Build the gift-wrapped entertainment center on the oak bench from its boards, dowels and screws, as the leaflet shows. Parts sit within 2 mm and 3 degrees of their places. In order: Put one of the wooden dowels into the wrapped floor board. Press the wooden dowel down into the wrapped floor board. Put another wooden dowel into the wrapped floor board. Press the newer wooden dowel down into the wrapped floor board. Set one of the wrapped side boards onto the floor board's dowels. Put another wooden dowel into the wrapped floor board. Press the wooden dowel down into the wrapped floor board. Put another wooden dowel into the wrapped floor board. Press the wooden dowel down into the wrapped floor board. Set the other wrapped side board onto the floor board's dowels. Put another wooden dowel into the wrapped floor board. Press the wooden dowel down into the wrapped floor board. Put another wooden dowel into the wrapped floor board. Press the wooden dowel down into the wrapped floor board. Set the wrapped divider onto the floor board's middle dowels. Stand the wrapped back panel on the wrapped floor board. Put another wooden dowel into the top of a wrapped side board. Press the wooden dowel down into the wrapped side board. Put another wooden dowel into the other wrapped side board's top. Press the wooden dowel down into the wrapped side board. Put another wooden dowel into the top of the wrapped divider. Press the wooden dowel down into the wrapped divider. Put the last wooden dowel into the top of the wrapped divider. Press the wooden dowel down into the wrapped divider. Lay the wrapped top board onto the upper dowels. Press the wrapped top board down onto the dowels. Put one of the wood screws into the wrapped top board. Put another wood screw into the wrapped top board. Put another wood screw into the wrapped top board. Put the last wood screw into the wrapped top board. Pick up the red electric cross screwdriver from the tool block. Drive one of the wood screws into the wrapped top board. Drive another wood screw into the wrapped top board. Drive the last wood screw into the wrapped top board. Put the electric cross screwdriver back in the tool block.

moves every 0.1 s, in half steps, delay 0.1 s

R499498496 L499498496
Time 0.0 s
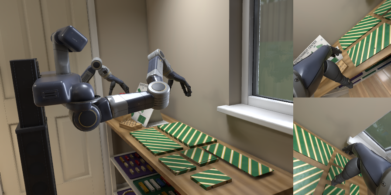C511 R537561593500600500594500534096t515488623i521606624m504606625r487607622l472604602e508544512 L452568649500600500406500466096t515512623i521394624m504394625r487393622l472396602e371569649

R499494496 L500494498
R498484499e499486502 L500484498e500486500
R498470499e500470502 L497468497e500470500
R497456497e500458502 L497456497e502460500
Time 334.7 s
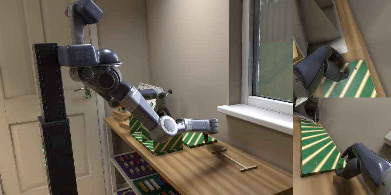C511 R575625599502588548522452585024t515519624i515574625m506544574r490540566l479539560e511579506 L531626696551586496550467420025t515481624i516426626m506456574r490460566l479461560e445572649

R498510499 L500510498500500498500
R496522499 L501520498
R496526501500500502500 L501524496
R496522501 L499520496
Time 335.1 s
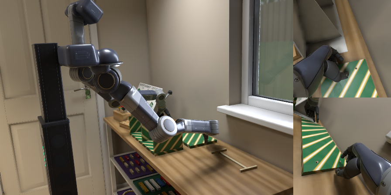C511 R575627599502588548522452585024t515519624i515574625m506544574r490540566l479539560e511579507 L532628696551586495549466420025t515481624i516426626m506456574r490460566l479461560e445572648

R496514501 L497512497
R496506501 L499504496
R494502508 L504502489
R490502517t500499500 L506502480i499499500
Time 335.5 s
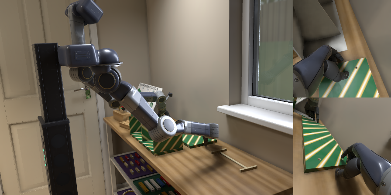C511 R575630600502587549522452585024t515520624i515574625m506544574r490540566l479539560e511579509 L532631695551586495549466420025t515481624i516426626m506456574r490460566l479461560e445573648

R490504519 L505502478
R490504517 L506504480
R489506515 L504506483
R491508514 L505508485i499506499
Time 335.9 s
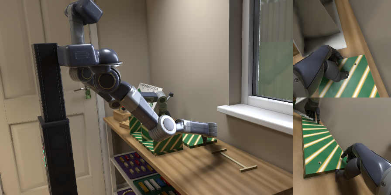C511 R574630603502588548522453585027t513517624i515574625m506544574r490540566l479539560e511579511 L533631692552586496549467420027t515481624i516421626m506456574r490460566l479461560e446573646

R492508510t504504501 L504508489i499508499
R492508508t505506501 L502506491i499511499
R491506506502500500500t506507501 L500504492i499512499
R491504506t507508500 L500502492i499514499
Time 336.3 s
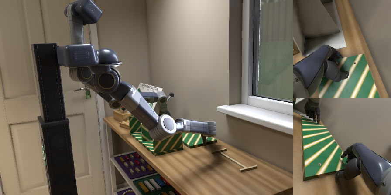C511 R574629604502588548523453585030t512514624i515574625m506544574r490540566l479539560e511579511 L534630691551586497550467420028t515481624i516418625m506456574r490460566l479461560e447573646

R491502506t507509500 L502498489i499515498
R491498506t507510500 L502496489i499516498
R491494506t508511499 L502492489i500517498
R491488506t508512499 L502486489i501518498e501492506
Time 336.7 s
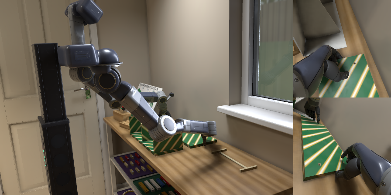C511 R574629604502588547522454586030t512514625i515574625m506544574r490540566l479539560e511579510 L533630692551586496550467420028t515481624i514419625m506456574r490460566l479461560e446573646

R489484507t509514499 L504482491i502519498
R489480507t509515499 L504478491i502521497
R491482506t509517498 L504482489i502521497
Rt510519498 Li503522497
